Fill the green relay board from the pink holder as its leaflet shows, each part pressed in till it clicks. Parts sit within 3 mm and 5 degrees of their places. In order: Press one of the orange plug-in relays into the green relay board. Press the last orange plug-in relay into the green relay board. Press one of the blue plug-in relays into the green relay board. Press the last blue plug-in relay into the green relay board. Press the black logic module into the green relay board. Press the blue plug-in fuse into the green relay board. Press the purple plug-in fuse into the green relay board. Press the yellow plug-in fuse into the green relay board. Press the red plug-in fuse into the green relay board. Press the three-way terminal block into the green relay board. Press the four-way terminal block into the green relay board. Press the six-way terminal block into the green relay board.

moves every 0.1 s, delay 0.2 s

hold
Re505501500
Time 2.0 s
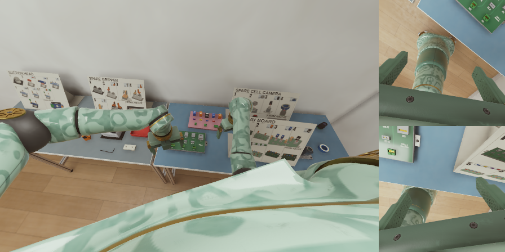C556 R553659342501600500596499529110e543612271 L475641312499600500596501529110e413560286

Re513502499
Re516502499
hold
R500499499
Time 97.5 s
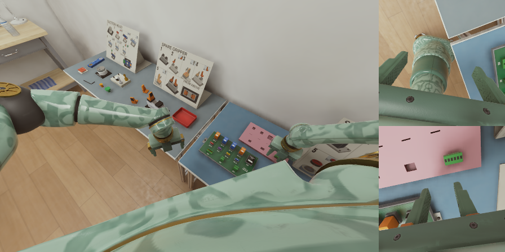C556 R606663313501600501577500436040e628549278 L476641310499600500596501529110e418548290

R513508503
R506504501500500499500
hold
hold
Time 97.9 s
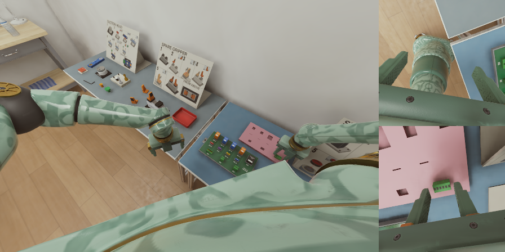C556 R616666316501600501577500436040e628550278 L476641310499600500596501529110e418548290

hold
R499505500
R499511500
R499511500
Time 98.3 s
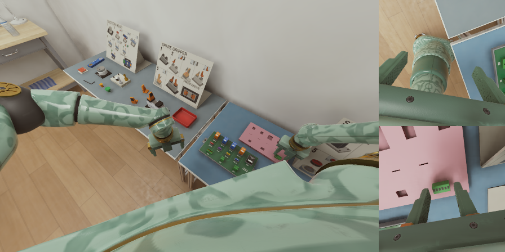C556 R616666316501600501576500436040e628551278 L476641310499600500596501529110e418548290

R500508500
R500505500
R500503499500500500460
hold
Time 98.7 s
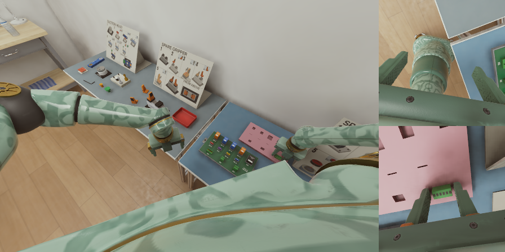C556 R616671316501600501576500436040e627555279 L476641310499600500596501529110e418548290

hold
hold
R500499500
R500494500
R499486500
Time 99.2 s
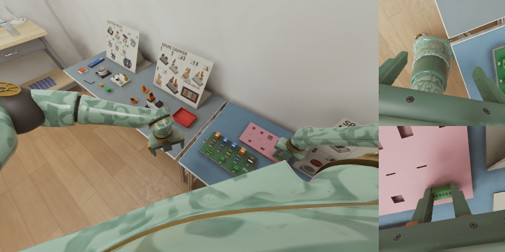C556 R616672316501600501577500436029e627555279 L476641310499600500596501529110e418548290

R496476500
R489468501
R472468502
R456474504
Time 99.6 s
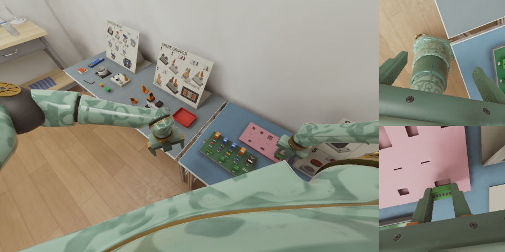C556 R615664316501600501577500436029e628550278 L476641310499600500596501529110e418548290

R445483505500499500500
R439491505
R438497505
R438499506500499500500
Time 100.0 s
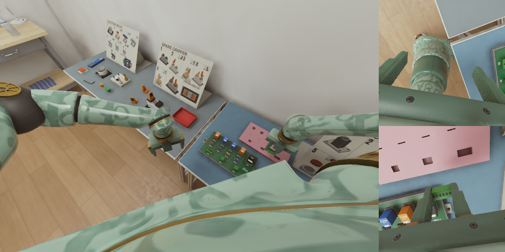C556 R598655318501600501577500436029e629547279 L476641310499600500596501529110e418548290

R438499506e480537518
R438499505
R438499505500499500500
R438500505
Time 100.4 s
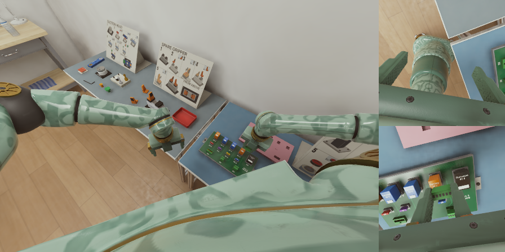C556 R568654321501600501577500437029e622562285 L476641310499600500596501529110e418548290

R439504505501499501500
R442509505
R451515504
R463519502500499500500
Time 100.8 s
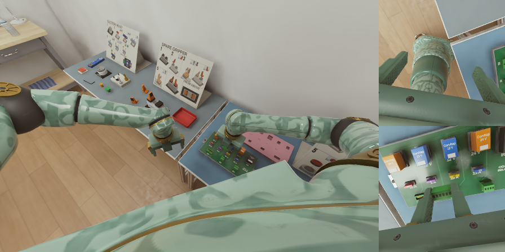C556 R541656323501600501578500437029e607578294 L476641310499600500596501529110e418548290

R479517501
R492513500
R498508499
hold
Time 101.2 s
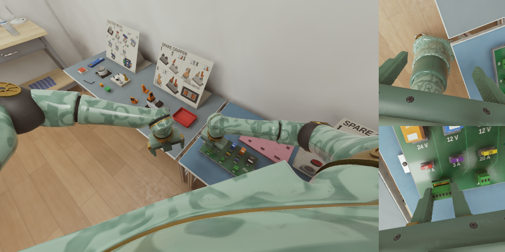C556 R528663324501600501578500438029e592588298 L476641310499600500596501529110e418548290

hold
hold
R501501500
R501504499500501500500
R500505499
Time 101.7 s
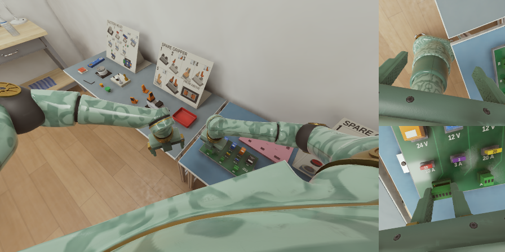C556 R527664324501600501578500438029e591589298 L476641310499600500596501529110e418548290

R499504500
R499506500
R500508499
R500508499
